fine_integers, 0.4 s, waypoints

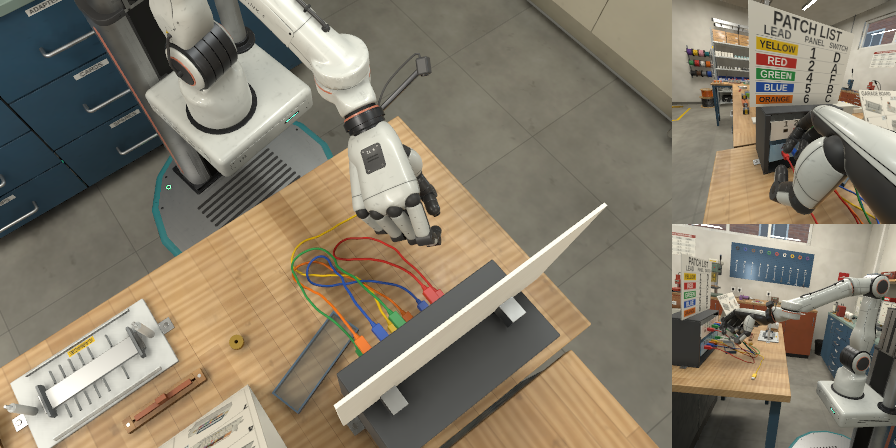R 682 7 145, 59 17 -79, 62 -72 31, 12, tips 24 43 154, 25 90 156, 9 62 105, -14 57 94, -30 55 85. Base. Camera 838 -335 955, -31 26 -91, 71 70 -4
68236,734,14458,26589,11436,9931,1226,2412,4257,15438,2482,9048,15636,909,6179,10538,-1393,5710,9360,-3030,5523,8463,0,0,0

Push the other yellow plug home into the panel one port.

60544,3844,9227,25400,18533,9144,1201,2418,4264,15438,2470,9062,15641,903,6179,10548,-1397,5709,9360,-2975,5501,8410,1,0,-2
